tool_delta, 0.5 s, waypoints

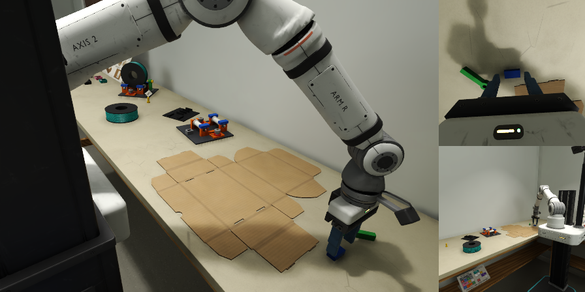R 283 436 417, 0 100 0, -82 0 -57, 53. Base. Camera 1294, 2 46 89, 100 -5 0

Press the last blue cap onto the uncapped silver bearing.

R498501524500500499500 B500500500
